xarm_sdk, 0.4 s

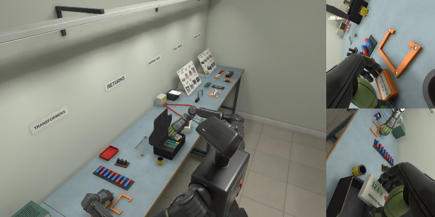R 486 -329 191, 38 0 -93, 13 99 5, 49, tips 13 12 125, 21 76 125, 5 76 125, -13 70 122, -28 72 109. L 578 269 18, 34 -6 -94, 5 100 -5, 57, tips 14 -9 124, 21 -81 125, 4 -81 125, -12 -76 122, -27 -78 109. Base. Camera -211 743 1185, 51 -69 -52, -81 -59 -1
right.set_servo_cartesian([485.8, -329.1, 191.4, 176.7, 22.1, 171.0])
right.set_gripper_position(436)
right.move_thumb(13.3, 11.9, 124.5)
right.move_index(20.8, 76.1, 125.3)
right.move_middle(4.7, 76.2, 125.4)
right.move_ring(-12.6, 69.9, 121.7)
right.move_little(-27.9, 71.9, 109.4)
left.set_servo_cartesian([577.7, 268.6, 18.0, -177.2, 19.9, 178.3])
left.set_gripper_position(506)
left.move_thumb(14.2, -8.7, 124.2)
left.move_index(21.0, -81.0, 125.1)
left.move_middle(4.1, -80.8, 125.3)
left.move_ring(-12.4, -76.2, 121.7)
left.move_little(-27.4, -78.1, 109.4)
base.move(0.0, 0.0, 0.0)

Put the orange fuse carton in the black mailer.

right.set_servo_cartesian([521.0, -339.1, 141.9, 177.1, 22.0, 184.4])
right.set_gripper_position(303)
right.move_thumb(13.3, 25.2, 123.4)
right.move_index(21.1, 68.9, 124.3)
right.move_middle(5.0, 69.4, 123.6)
right.move_ring(-12.6, 69.8, 121.8)
right.move_little(-27.7, 72.2, 109.4)
left.set_servo_cartesian([565.9, 269.6, 73.1, -176.8, 20.0, 178.5])
left.set_gripper_position(372)
left.move_thumb(15.5, -22.2, 123.5)
left.move_index(21.1, -72.4, 124.3)
left.move_middle(4.1, -75.4, 125.0)
left.move_ring(-12.4, -74.4, 121.7)
left.move_little(-27.4, -76.4, 109.4)
base.move(0.0, -0.2, 0.0)
